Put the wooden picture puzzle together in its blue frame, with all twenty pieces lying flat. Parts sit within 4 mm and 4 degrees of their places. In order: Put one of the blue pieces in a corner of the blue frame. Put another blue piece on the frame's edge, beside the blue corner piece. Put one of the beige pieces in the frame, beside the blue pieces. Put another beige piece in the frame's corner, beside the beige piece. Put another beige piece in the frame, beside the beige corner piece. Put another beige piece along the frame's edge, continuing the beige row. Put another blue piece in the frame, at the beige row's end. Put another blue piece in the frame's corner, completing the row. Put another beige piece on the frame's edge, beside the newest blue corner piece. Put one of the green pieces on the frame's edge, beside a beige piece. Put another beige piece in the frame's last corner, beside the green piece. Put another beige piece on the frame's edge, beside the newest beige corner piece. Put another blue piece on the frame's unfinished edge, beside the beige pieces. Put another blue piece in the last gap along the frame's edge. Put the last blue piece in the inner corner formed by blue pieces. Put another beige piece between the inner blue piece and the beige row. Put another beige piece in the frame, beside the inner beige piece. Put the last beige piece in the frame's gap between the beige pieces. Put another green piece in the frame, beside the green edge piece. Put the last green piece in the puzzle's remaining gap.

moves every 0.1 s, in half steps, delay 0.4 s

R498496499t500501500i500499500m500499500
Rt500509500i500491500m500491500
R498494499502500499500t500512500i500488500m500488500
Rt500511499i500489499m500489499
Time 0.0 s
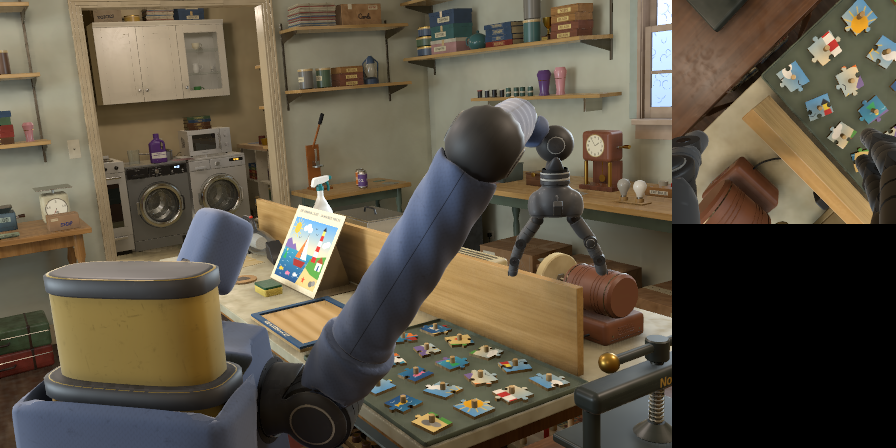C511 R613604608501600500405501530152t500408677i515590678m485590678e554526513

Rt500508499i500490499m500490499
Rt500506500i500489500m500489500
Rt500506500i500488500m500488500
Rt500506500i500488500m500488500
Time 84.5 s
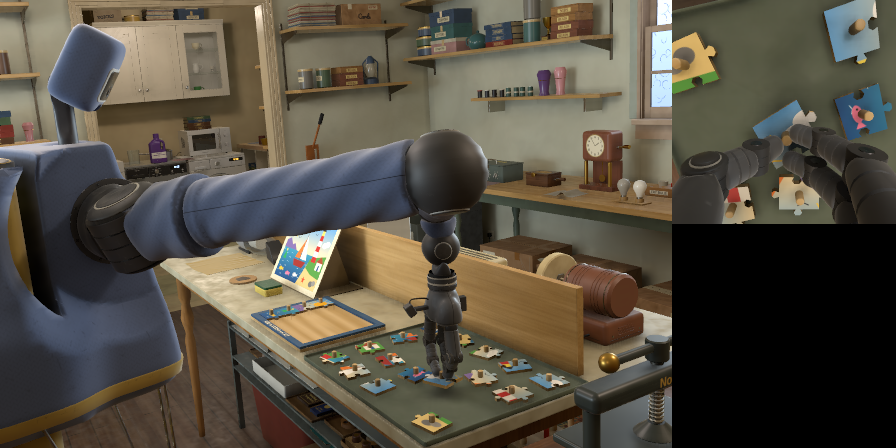C511 R548650587499600500478499598002t500488676i515515678m485509677e534531486

R490458517500498500500
R479444543500490500500
R468438570500478500500e516460556
R459442595500464500500t500504499i500496498e522450590
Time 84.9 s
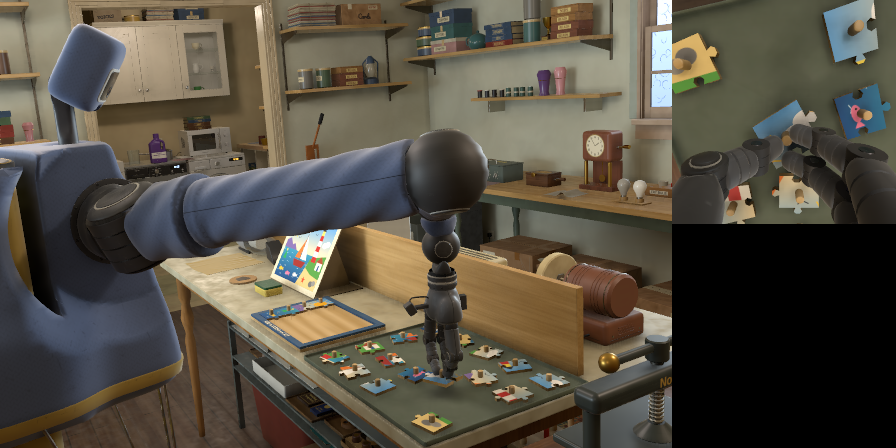C511 R548650588499600500478500598001t500488676i515515678m485509677e534531486

R453454611500450500500e524454605
R449470619500440500500e523464616
R448480621500432500500e519468624
R448490617500430500500e515476623
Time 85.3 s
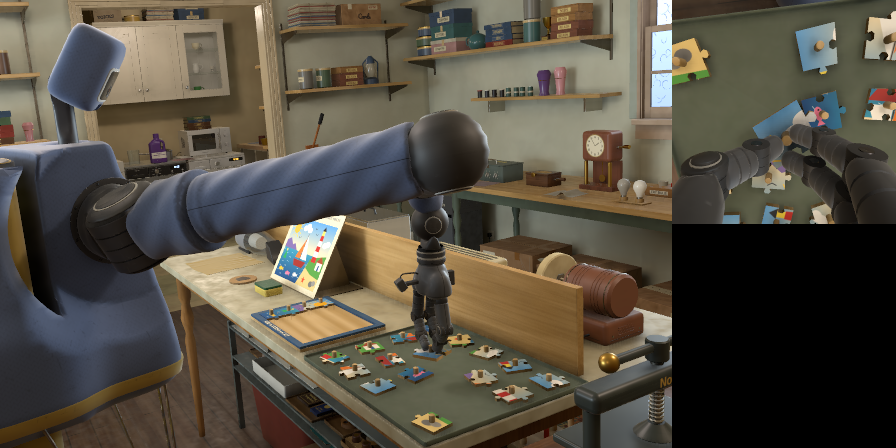C511 R543638600499600501467499594001t500488676i515515678m485508677e536525493

R447496613501428502500e509480618
R448498609502428501500e502484614
R449498606502428501500e497486611
R451496604502428501500e492486609
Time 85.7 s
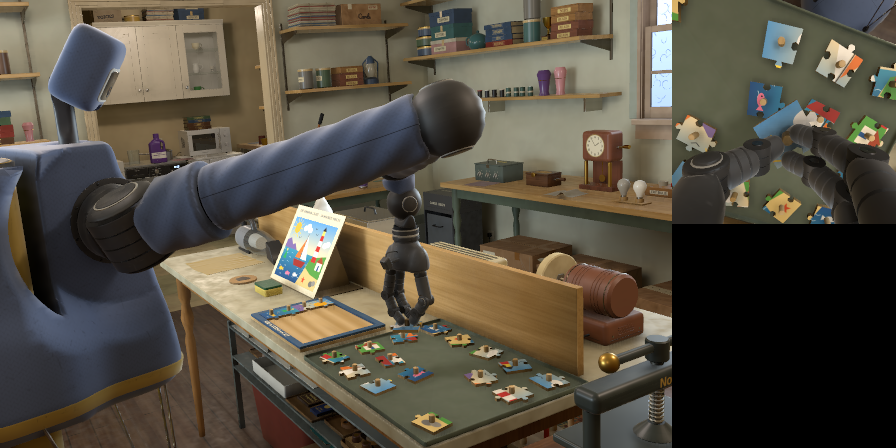C511 R533632626499600500427500569001t500489676i515515678m485508677e541515520

R452498599502428499500e487490608
R452498599502428499500e482490605
R452498599502428499500e477490607
R449498598500428500500e470486606
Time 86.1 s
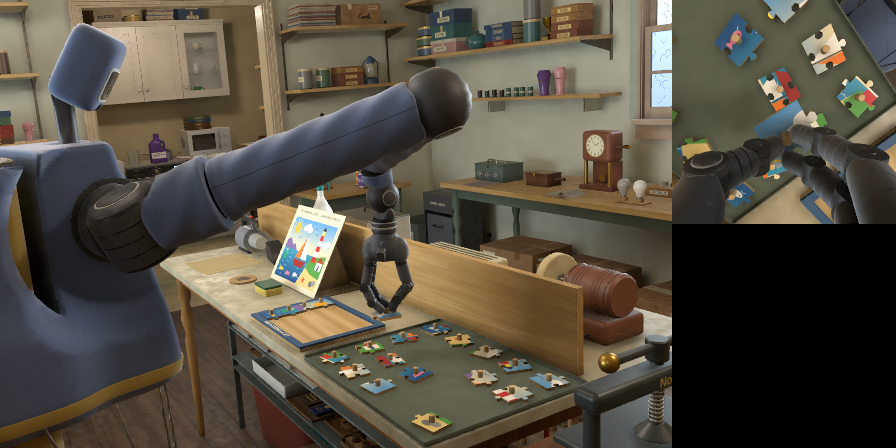C511 R522632650498600499402498520001t500489676i515515678m485508677e541510548

R449498598501428502500e465488604
R449498604502428501500e460490605
R449500606502428499500e454494609
R446504609502430499500e447496611
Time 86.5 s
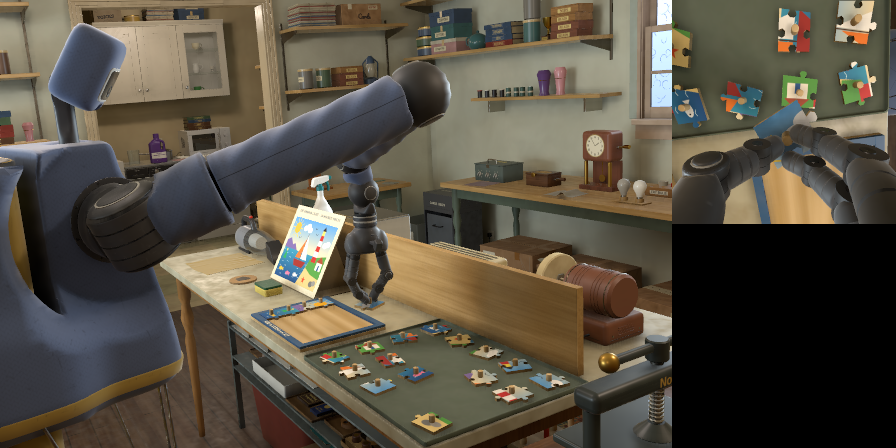C511 R512632672499600498406498465001t500489676i515515678m485508677e537506573

R445508614502432499500e439500613
R445516614502438499500e435508613
R447526611502446499500e434518609
R453536603502462499500e438532601
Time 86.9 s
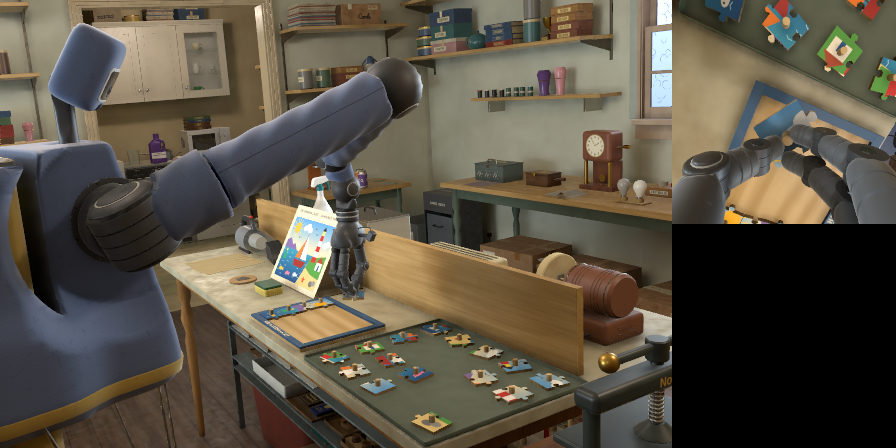C511 R501633696499600497439497421001t500489676i515515678m485508677e527503598

R460542593502478499500e444542589
R469546572502490499500
R477546550
R486538529504500499500
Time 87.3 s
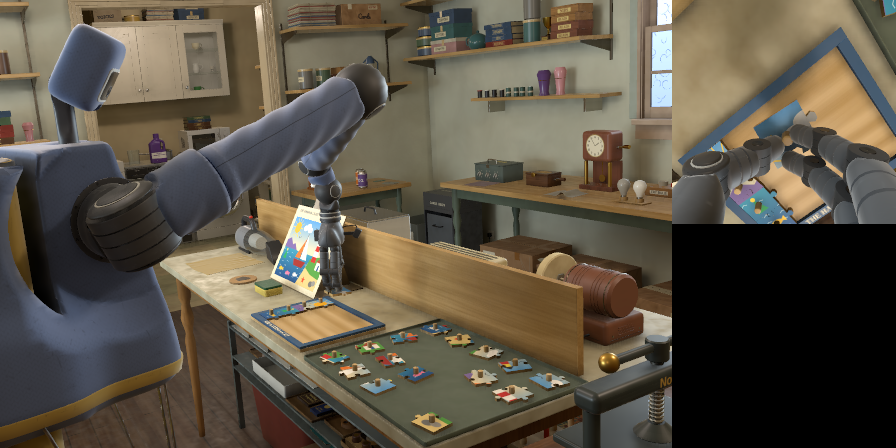C511 R490638721500600497480497402001t500489676i515515678m485508677e512503623

R494530514
R497516503
hold
R499496498
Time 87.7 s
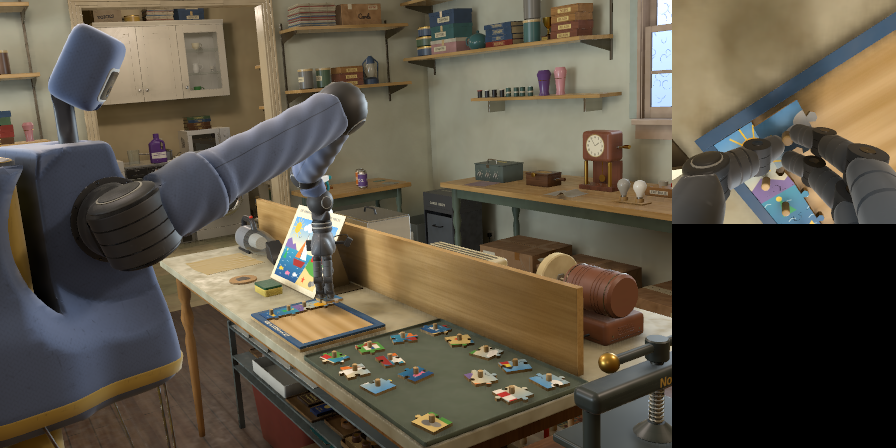C511 R484648736500600497487497401001t500489676i515515678m485508677e501512639

hold
hold
hold
hold
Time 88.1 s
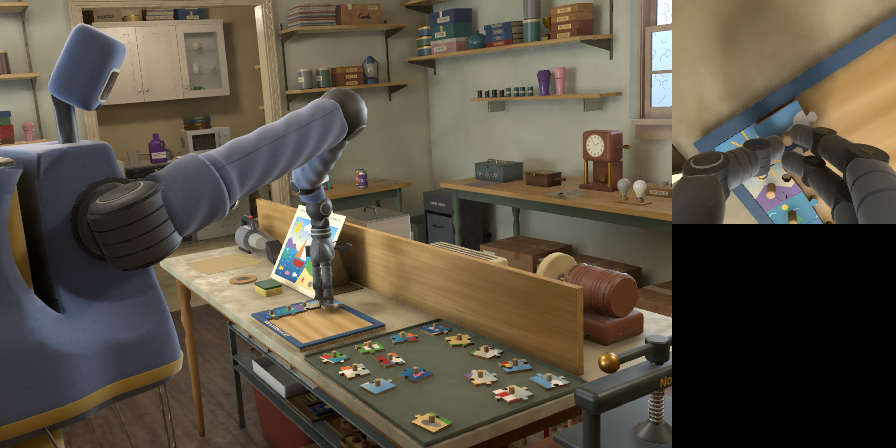C511 R483652737500600498487498401001t500489676i515515678m485508677e501515641

R499500498
hold
hold
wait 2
R498498501501502498500
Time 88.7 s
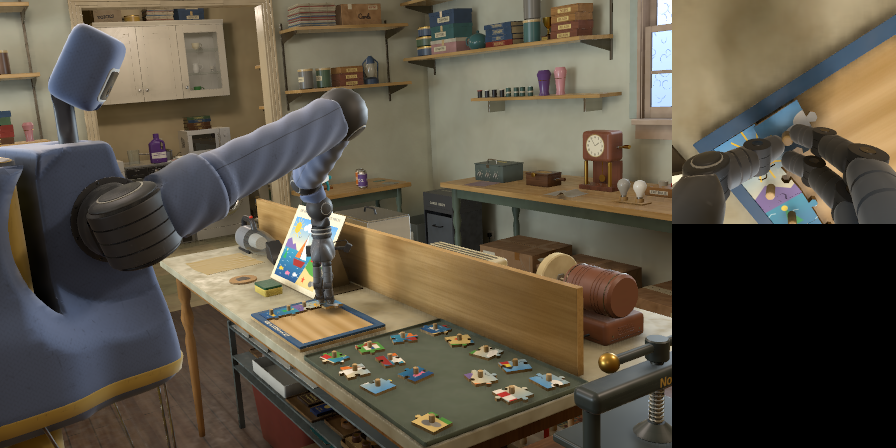C511 R484652736500600498487498401001t500489676i515515678m485508677e501515641

R498500501501504498500
R498502501
R498504501
R498504501
R498504499
R498504499
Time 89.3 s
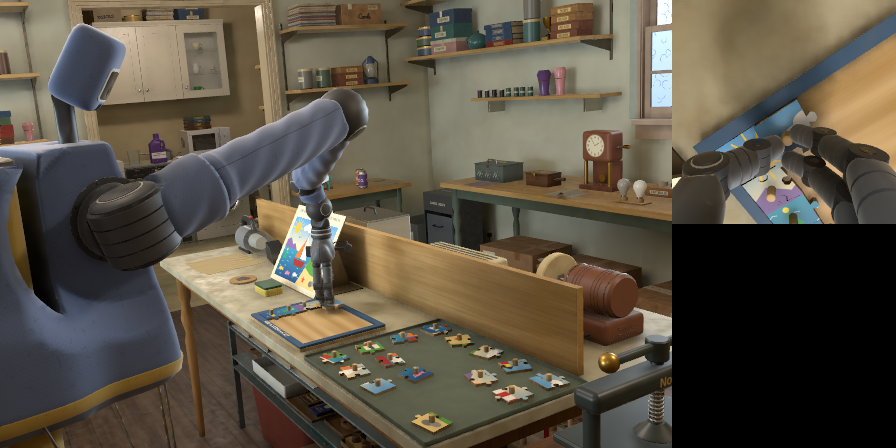C511 R484652736501600499485499401001t500489676i515515678m485508677e501516641

R498504499
R496504501
R496504501
hold
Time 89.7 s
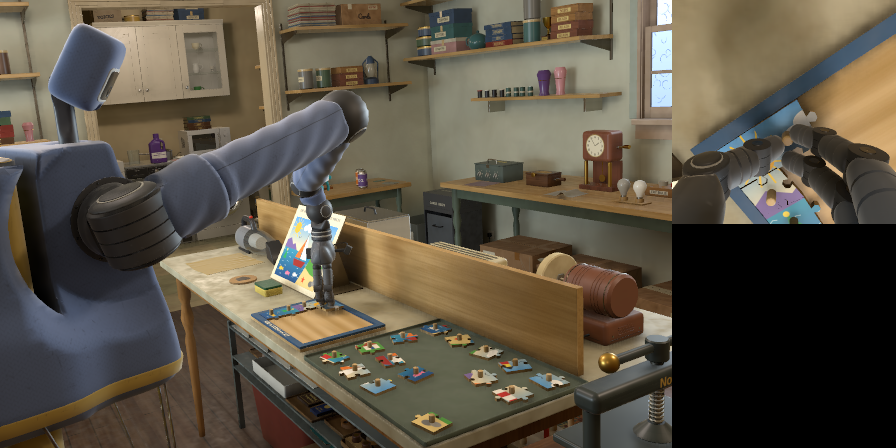C511 R484654736501600499485499401001t500489676i515515678m485508677e502517641

hold
hold
R498500499
R498504499t500502499i500496499
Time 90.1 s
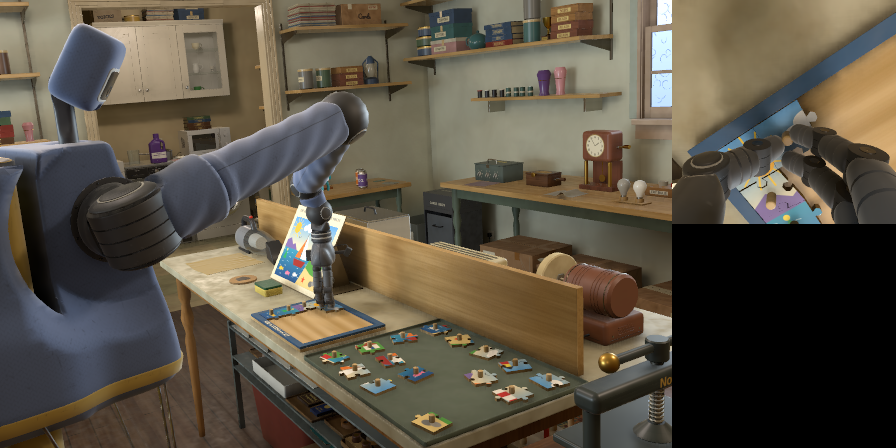C511 R484655736501600498485499401001t500489676i515515678m485508677e501518641

Rt500501500i500498500
R498504501t500499500i500501500m500501500
Rt500497500i500502500m500503500
R498502499t500496500i500503500m500504500
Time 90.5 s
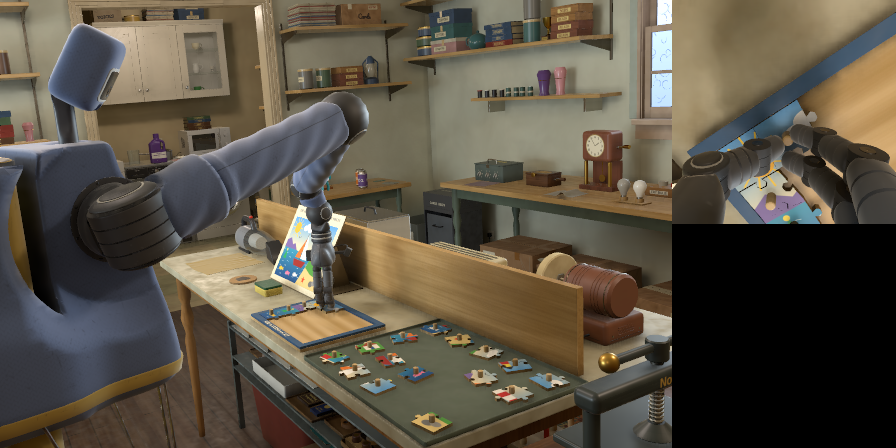C511 R484655736501600499485499401000t500489676i515515678m485508677e502518641

R498498499t500494501i500505500m500505500
R498490499t500490501i500507500m500507501
R499474498t500490501i500505500m500506501
R504458491t500495500i500499500
R518444470t500500501i500497500
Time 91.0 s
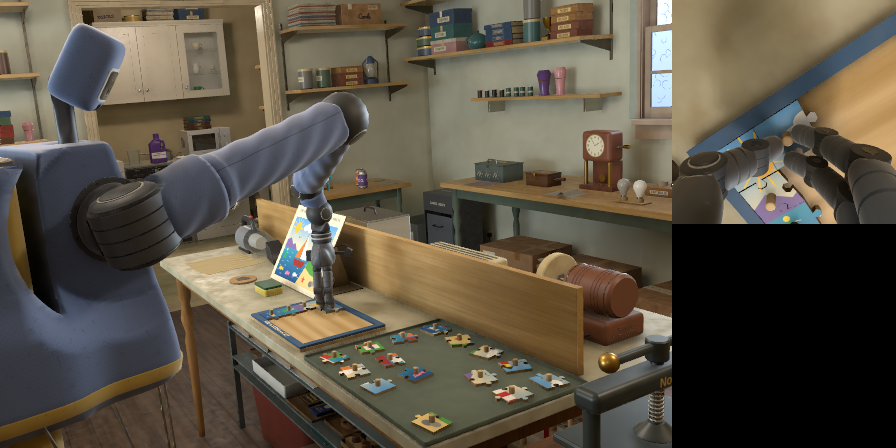C511 R484655736501600499485499401004t500487675i515517678m485511677e502518641

R535436448t500502500m500502500
R552438429e543452427
R563446415e548454415
R570456405501502502500e553462408
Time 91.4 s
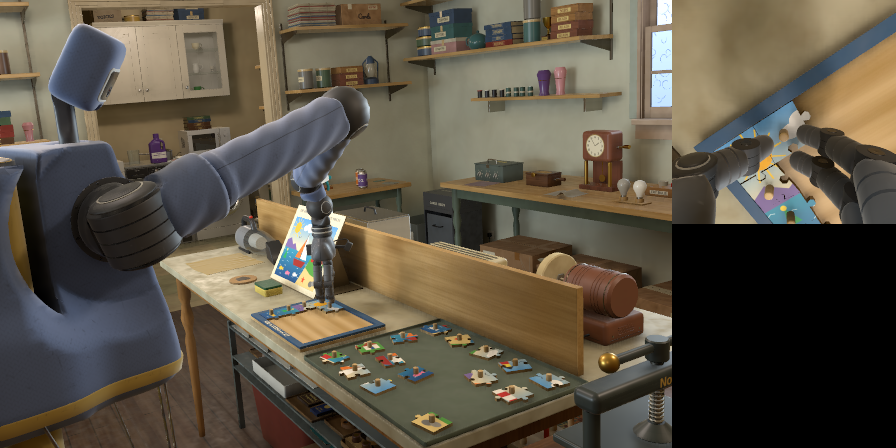C511 R485649735501600499485499401019t500478676i515521678m485517677e502515640

R570466403
R571476400498502501500
R571486400
R572492402498504501500e541492411
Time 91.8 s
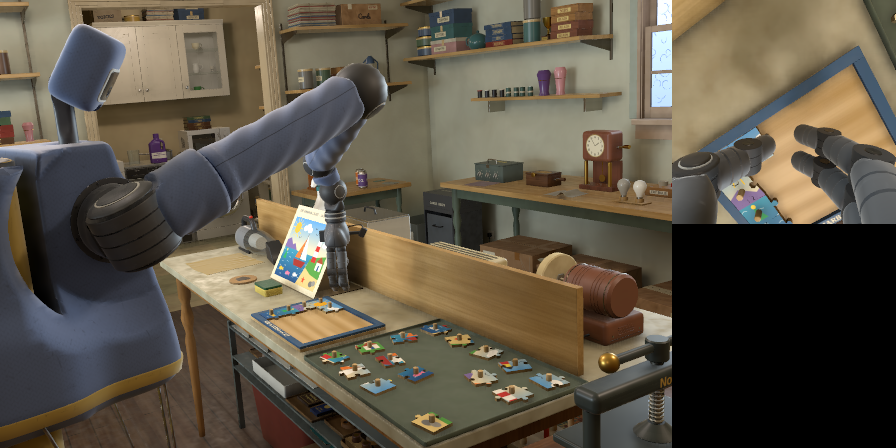C511 R497637718501600500485500401017t500480676i515519678m485519678e512503623

R573494400e538492408
R573496400498502501500e534496407
R573496400498504501500e532500408
R573496400e527502407
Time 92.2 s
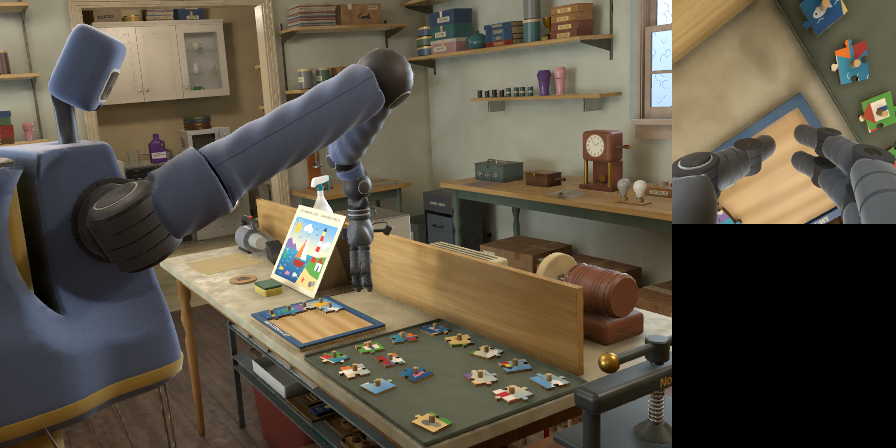C511 R514633696501600500483500401017t500480676i515519678m485519678e523498601

R574494402e523502406
R571498400498504501500e520504409
R572496402e516504410
R570494403499502498500e512506411
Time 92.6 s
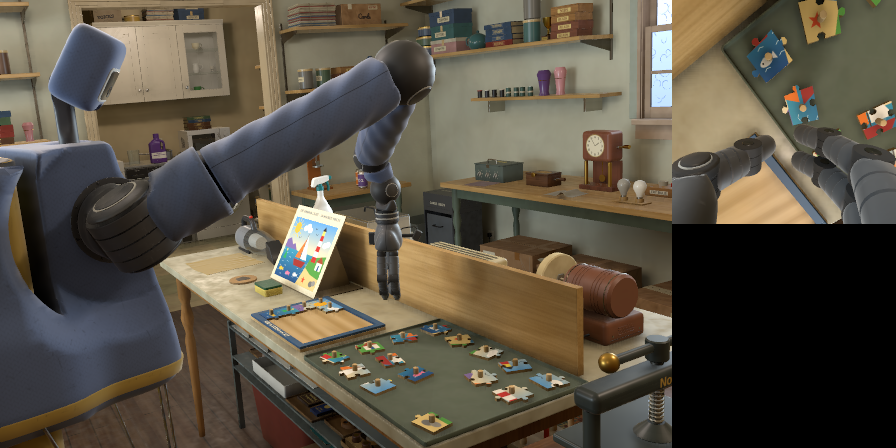C511 R530632674500600500480500402017t500480676i515519678m485519678e531496579

R571496400499504498500e510508412
R571494400e507508415
R571496400e506516413
R568498403500502500500e514552404
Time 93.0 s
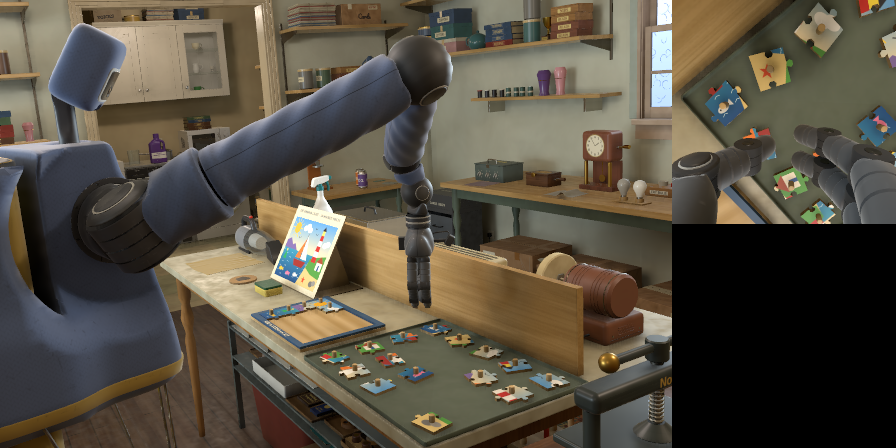C511 R547632651500600500479499402017t500480676i515519678m485519678e535495557

R567496406e517572401
R570500405498504499500e513572409
R574504404e507560423
R577512407e501542439
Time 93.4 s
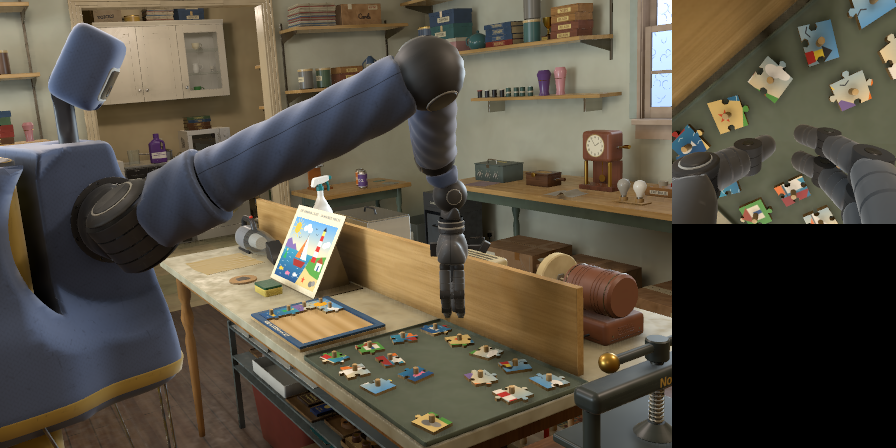C511 R563632629500600500477500403017t500480676i515519678m485519678e536497536

R579520415499502498500e498528457
R579532429
R574542445e510544491
R558548464e515554500
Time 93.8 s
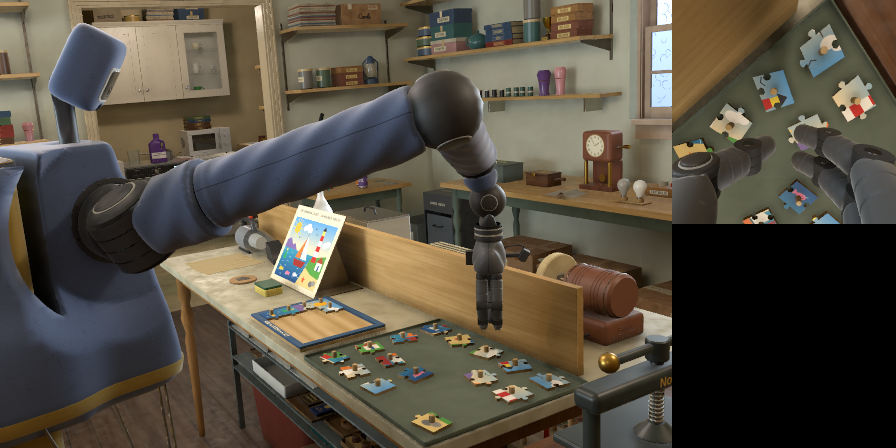C511 R580633607499600500475500403017t500480676i515519678m485519678e539511514

R538550479499500498500e514550506
R520542490e509530510
R506530498e507520510
R499514502
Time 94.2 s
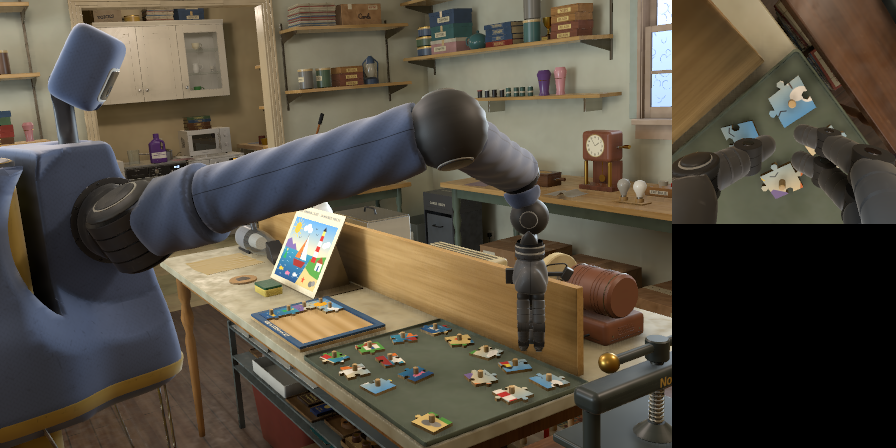C511 R597642592499600500474499403017t500480676i515519678m485519678e539518507

hold
hold
hold
hold
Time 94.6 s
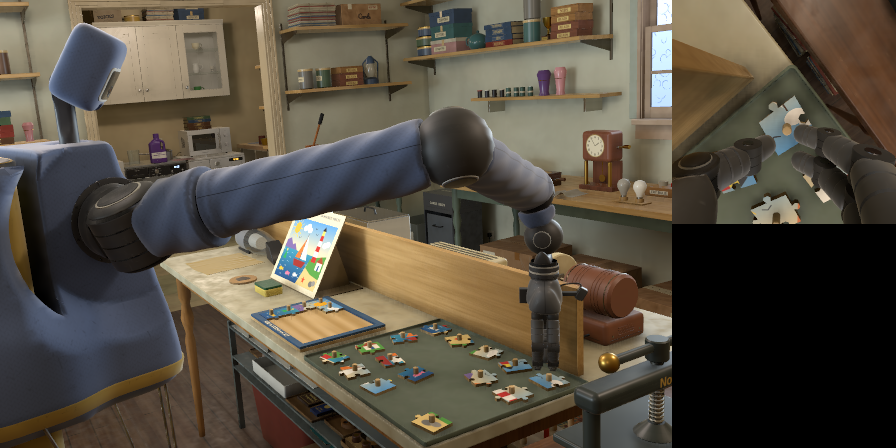C511 R601651590499600499474499403017t500480676i515519678m485519678e541525508

hold
R496494501
hold
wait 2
R498504499
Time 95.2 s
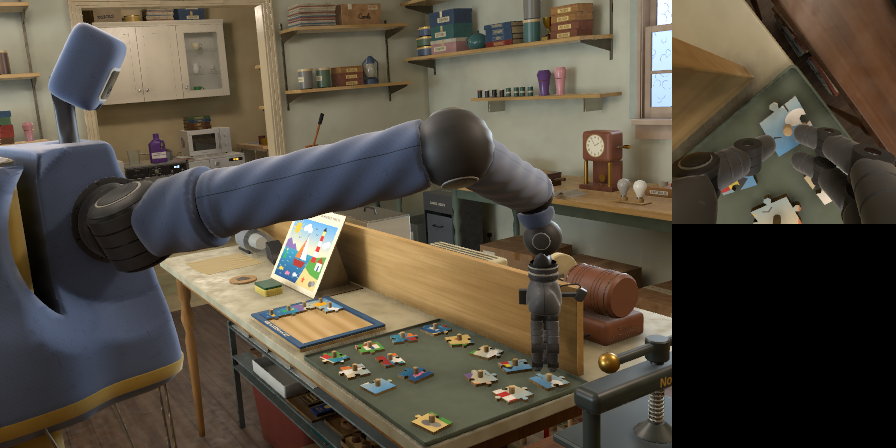C511 R601651590500600499474499403017t500480676i515519678m485519678e541525508

R498512499
R498516499498502501500
R498518501e506526507
R496516501500500500500e506534500
R496512499e504526499
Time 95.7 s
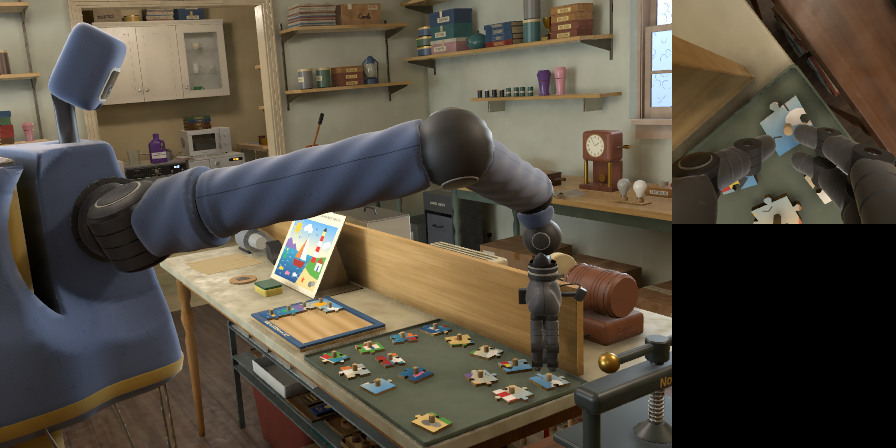C511 R601651590500600499474499403017t500480676i515519678m485519678e541525508

R496506501e503516503
R497502503t500504500i500497500m500497500
Rt500505500i500496500
Ri500496500m500496500
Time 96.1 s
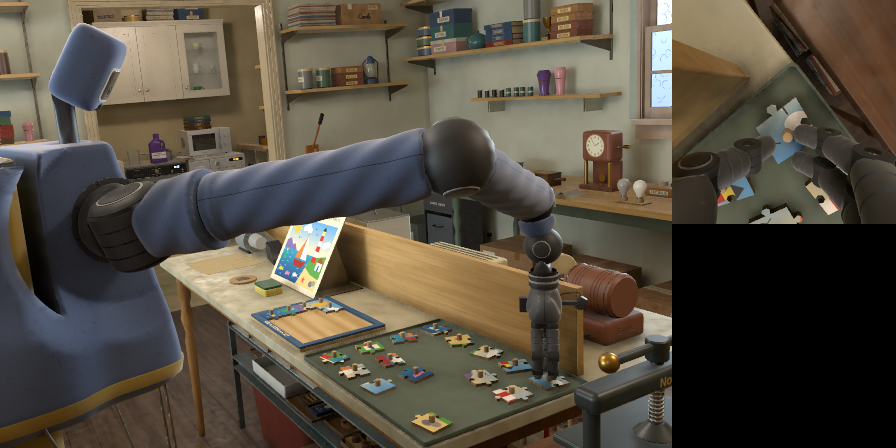C511 R601656590499600499473499404017t500480676i515519678m485519678e542529508

Rt500505500i500501500m500496500
Rt500505500
Rt500505500m500496500
Rt500505500m500496500
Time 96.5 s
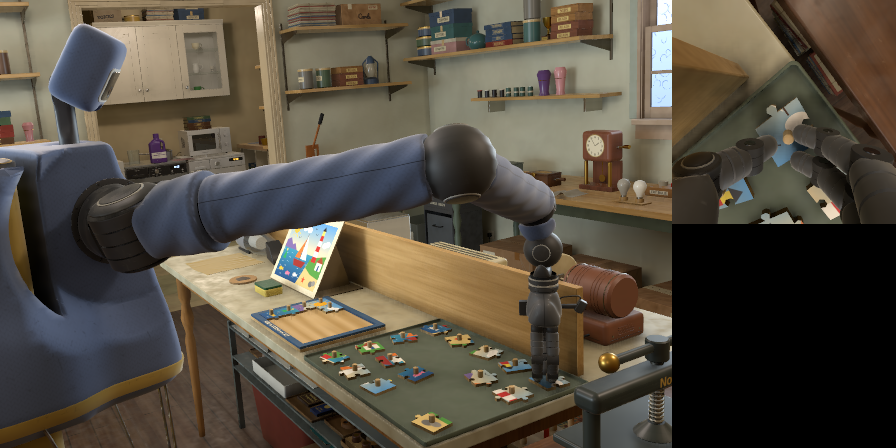C511 R601657590500600499474499404012t500483676i515518678m485517678e542531508

hold
Rt500499500m500496500
Rm500496501
Rt500502499m500501500
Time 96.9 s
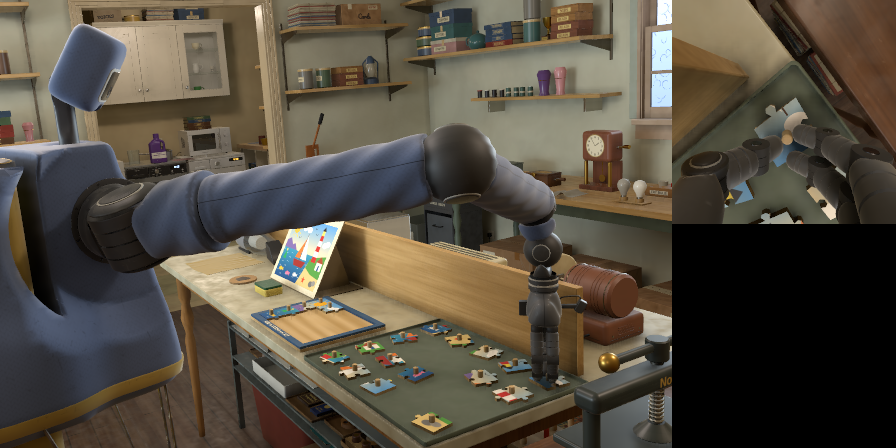C511 R601657590500600499474499404005t500488676i515518678m485513678e542531508

Rt500505499i500497499m500499499
Rt500506498i500496498
R498492501i500496499
R498486501i500495499
R498478501t500503499
